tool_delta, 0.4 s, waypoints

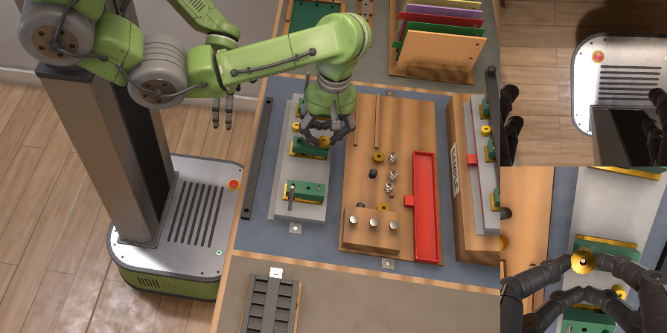R 144 800 624, 0 100 1, -100 0 -3, 18, tips 18 -17 146, 18 17 146, -18 5 141, -18 -6 141. L -74 1090 955, 0 100 0, -16 0 -99, 126, tips 18 74 147, 18 -74 147, -18 -74 147, -18 74 147. Base. Camera 1692, -1 83 56, 100 1 0

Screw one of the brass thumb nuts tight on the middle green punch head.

R507487499501500602485t501520492i500472488m500484492r500516493 L500500500500500500500 B500500500
